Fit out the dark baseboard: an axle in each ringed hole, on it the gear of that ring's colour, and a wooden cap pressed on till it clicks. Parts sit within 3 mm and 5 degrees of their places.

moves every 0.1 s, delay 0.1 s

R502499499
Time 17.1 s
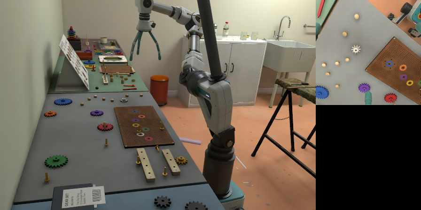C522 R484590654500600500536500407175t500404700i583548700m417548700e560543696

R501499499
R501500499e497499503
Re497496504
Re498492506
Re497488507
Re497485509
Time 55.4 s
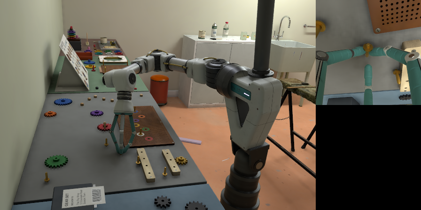C522 R474652501501590456588478459019t500488702i507504700m476514700e506584615

Rt500498500i503501500m498501500
Rt500497500m497502500
Rt500496500i503502500m496502500
Rt500495500m499501500
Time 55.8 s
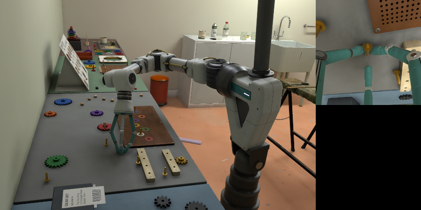C522 R474652501501590456588478459025t500485701i510505700m473515700e506584615

Ri502501500m501499500
Rt500497500m503498500
Rm504498500
R501497500m504498500
R501493500m504498500
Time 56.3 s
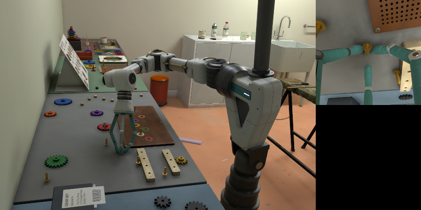C522 R474652501501590456588478459027t500482701i512507700m475514700e506584615

R501482499m504498500
R502474499t500498500i503502500m504498500
R502476498502499500500t500499499m504498500
R501484498505496499500t500501499m504498500
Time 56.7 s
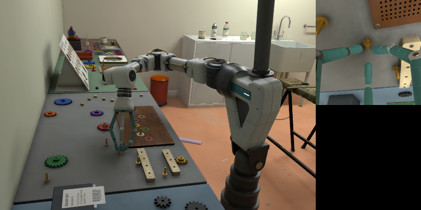C522 R474647501501590456588478458026t500480701i514508700m480511700e506583615

R499492497509492499500t500502499m503498500e482495482
R498495496513488498500e475493473
R498496495515486498500m501499500
R498496495517484498500
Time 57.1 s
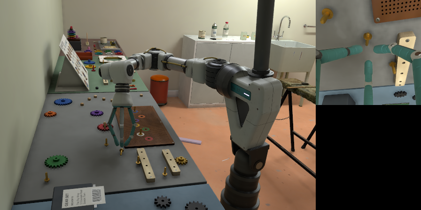C522 R473644501506593464591480463024t500481700i515508700m484509700e501582610

R498497495517484499500
R498497495517484499500
R499498495517485499500
R499498495517485498500
